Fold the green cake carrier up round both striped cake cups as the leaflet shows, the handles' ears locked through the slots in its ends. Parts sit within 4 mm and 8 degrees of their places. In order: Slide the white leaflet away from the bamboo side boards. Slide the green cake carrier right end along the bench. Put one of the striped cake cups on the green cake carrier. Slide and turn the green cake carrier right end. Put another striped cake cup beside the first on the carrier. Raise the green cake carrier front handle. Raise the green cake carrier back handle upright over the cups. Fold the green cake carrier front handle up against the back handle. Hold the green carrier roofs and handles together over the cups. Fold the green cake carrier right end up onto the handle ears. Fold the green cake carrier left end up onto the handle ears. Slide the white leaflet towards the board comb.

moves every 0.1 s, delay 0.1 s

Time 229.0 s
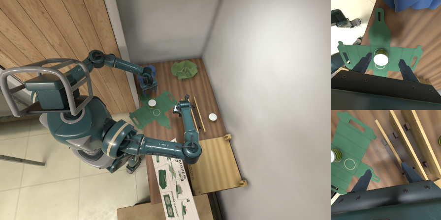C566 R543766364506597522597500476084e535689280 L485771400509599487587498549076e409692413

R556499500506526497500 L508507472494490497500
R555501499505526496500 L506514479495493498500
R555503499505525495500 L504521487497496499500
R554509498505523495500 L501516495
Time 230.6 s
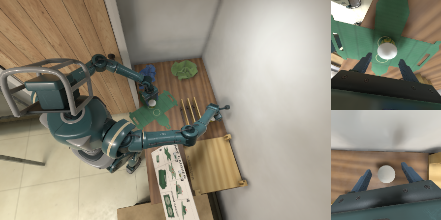C566 R605776364541589519541500409084e536698302 L488778389516597480580499560076e411697412

R498536503 L502528499
R497540504 L502531499
R498529503500500499471 L502522499500499500479
R499515501 L500511500
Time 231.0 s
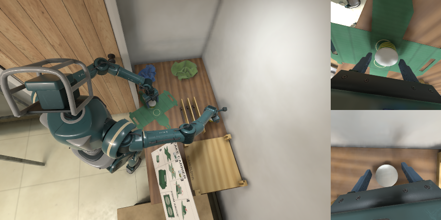C566 R604789366541589519541500409084e534706309 L489788389516597480580500560076e413704409

R500505500500500500500
hold
L500500500
hold
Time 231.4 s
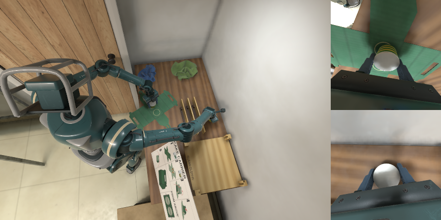C566 R604792366541589519541500409059e533707309 L489790389516597480579500561059e413705409

R499496500500499500500 L500500500500500500496
R496477502500494500496 L499499500
R492456503500489500500 L498498499
R482447504500483500500 L495498498
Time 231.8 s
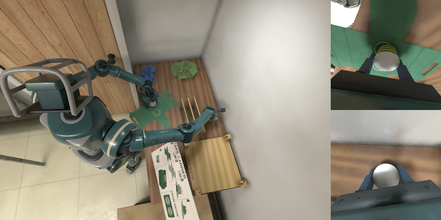C566 R603785366540589521547500411058e535701303 L488790389516597480579500561058e412705409

R472451506500478501500 L493499497
R461461508500474501500 L495501498
R452472510500471501500 L498502499
R446485511500470501500e497491473
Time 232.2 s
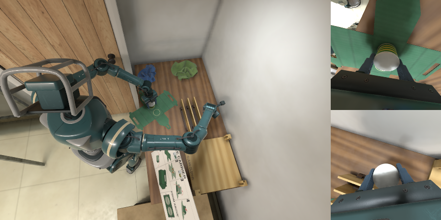C566 R590767368532589533573500431058e536692287 L486790388516597480579500561058e411704410

R442494512500471501500 L500501500500500500518
R440499512500471501500
R439500511500471501500
R440499510500471501500
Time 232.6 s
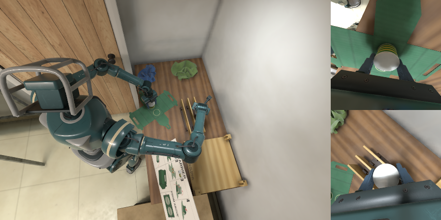C566 R565764372515589543594500467058e535691280 L486790388516597480579500561058e411704410

R440499510500471501500 L500497501
R440502510500471501500 L497480504
R440505509500472500500e502500505 L493462510499500499488
R441511508500475500500e503499512 L483467524497500498500
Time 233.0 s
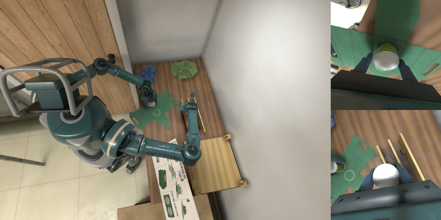C566 R541764375497589545600500508058e535691279 L486784389516597480579499561076e409699413

R443516508500478500500e503502516 L474483537496500498500
R445521508500479501500 L469493544495500497500
R446522508500479501500 L470494541495500497500
R447522507500480501500 L480497525
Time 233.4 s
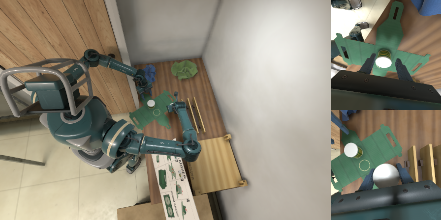C566 R517772377482589542592500540058e536693287 L474777404521595475579499561056e392697424

R448523507500481500500 L493499509
R453531505500487500500
R462534505500493500500
R477523503500497500500
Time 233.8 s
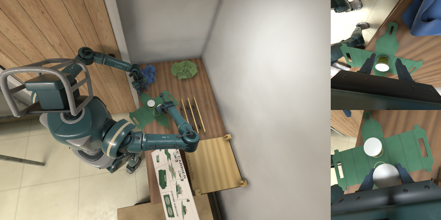C566 R496783379473589536580500560058e536700300 L471776408521594473579500561056e390697425

R492508501
hold
hold
hold
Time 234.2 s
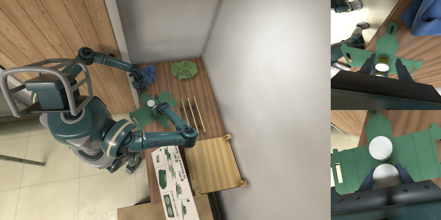C566 R492787380473589536579500561058e536701301 L471776408521594473579500561056e390697425

hold
R501505499e500499503
R501510499
R500509499
R500505500
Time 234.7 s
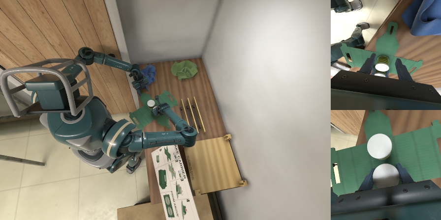C566 R492790380473589536579500561058e535702303 L471776408521594473579500561056e390697425

R500502500
R500502500500500500518
hold
hold
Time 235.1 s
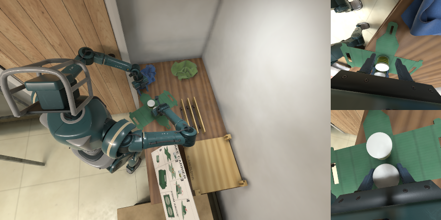C566 R492791380473589536579500561070e535702303 L471776408521594474579500561056e390697425

hold
R500496500
R500478500
R498461499
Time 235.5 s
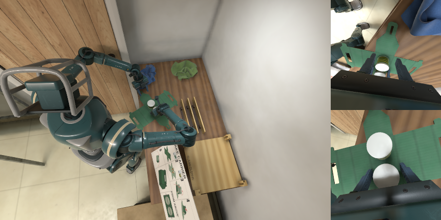C566 R492788380473589536579500561076e536700302 L471776408521594473579500561056e390697425

R486463492
R473477484499500500500
R467491479495500497500e500497504
R468499479491500494460e500497518
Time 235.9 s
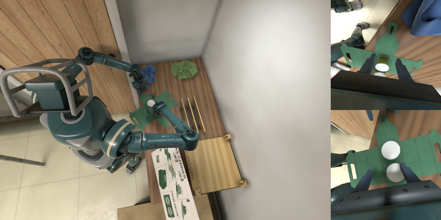C566 R483777373474591534580500561076e536697298 L471776408521594473579500561056e390697425

R470503480488500492460
R473503480486500491460
R475502479486499490460
R475502480486499490466
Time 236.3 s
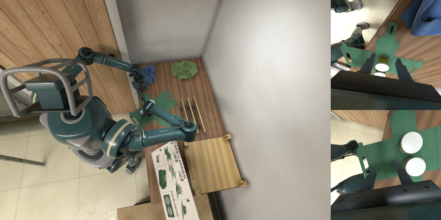C566 R472778364487598517579500561046e534697312 L471776408521594473579500561056e390697425

R474504480486500490500
R474508480487500491500
R471518479492500495500e481516538
R470525480497500498500e483525526
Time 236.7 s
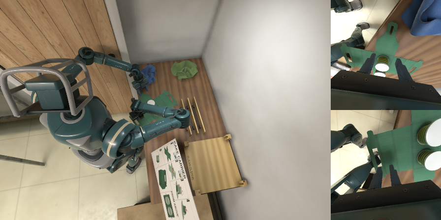C566 R461782355500600501579500561021e527702329 L471776408521594473579500561056e390697425

R479518487e489518515
Re496508504
hold
hold
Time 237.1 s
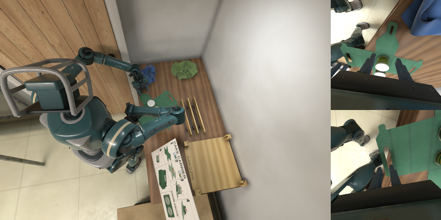C566 R456786352500600500579500561021e524707333 L471776408521594473579500561056e390697425

R500508500 L500513500497500498500
R500516500 L500526500494500496500
R500520500 L499534500494500496500
R500517500 L500532500495500496500
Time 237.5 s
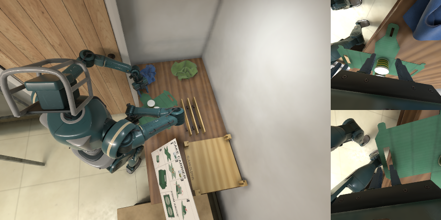C566 R456792352500600500579500561021e523710333 L471785409525591468579500561056e389705424

R500513500 L500527499
R499509499 L500521500499500499500e504512495
L500512500
hold
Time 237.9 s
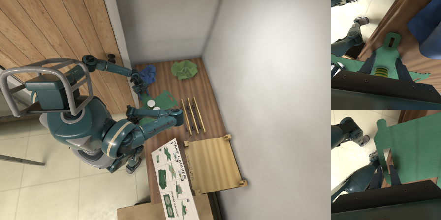C566 R456796352500600500579500561021e522713333 L471793408527590466579499561055e389711422

R501500501
R501500501500500500479
hold
hold
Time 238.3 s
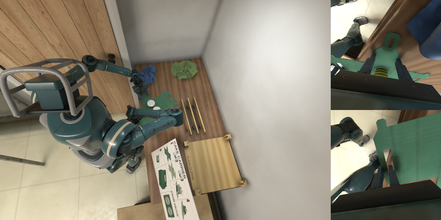C566 R456796352500600500579500561014e523713333 L471793409527590466579499561056e389711422

hold
R501498501499500501500
R502490501495500507500
R502480501491500513500
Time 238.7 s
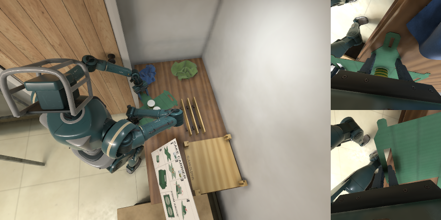C566 R456794352496600497579505561013e524711331 L471793409527590466579499561056e389711422

R504475503489500515500
R505474504488501516500
R506475506488501516500
R508476507489501516500
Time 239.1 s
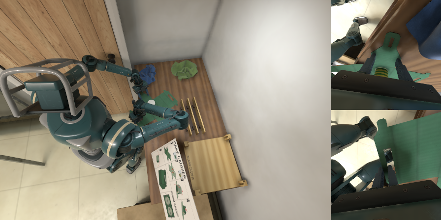C566 R457784353474594479574534558013e529704325 L471793409528590466579499561056e389711422

R510476508489501516500
R511477510489501516500
R512479511489501516500
R513480512489501516500
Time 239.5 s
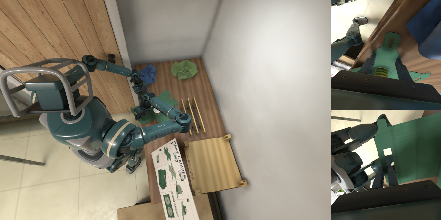C566 R461774356453580463563560550013e531703321 L471793409528590466579499561056e389711422

R515481513489501516500
R515484513490501515510
R510491509494501509509
hold
